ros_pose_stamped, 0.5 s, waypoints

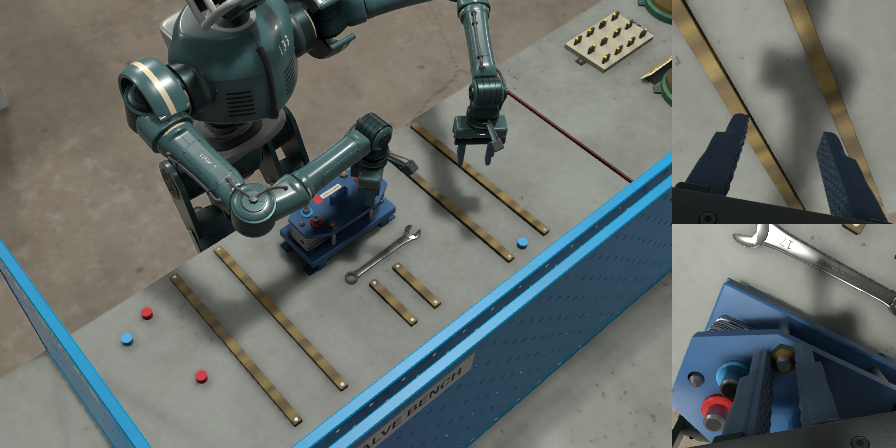R 359 102 948, 1 0 -100, 65 -76 0, 17. L 438 348 962, 0 0 -100, -62 -78 0, 52. Base. Camera 1197 -698 2364, -47 39 -80, 64 77 0
right_pose: {position: {x: 0.3594, y: 0.1023, z: 0.9476}, orientation: {x: -0.939, y: -0.344, z: -0.003, w: 0.001}}
right_gripper: {position: 0.0175}
left_pose: {position: {x: 0.4377, y: 0.3475, z: 0.9621}, orientation: {x: -0.944, y: 0.331, z: -0.001, w: 0.001}}
left_gripper: {position: 0.0518}
base: {forward: 0.0000, left: 0.0000, turn_left: 0.000}

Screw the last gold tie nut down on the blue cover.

right_pose: {position: {x: 0.3595, y: 0.1021, z: 0.9474}, orientation: {x: -0.980, y: -0.198, z: -0.003, w: 0.001}}
right_gripper: {position: 0.0000}
left_pose: {position: {x: 0.4376, y: 0.3476, z: 0.9621}, orientation: {x: -0.944, y: 0.331, z: -0.001, w: 0.001}}
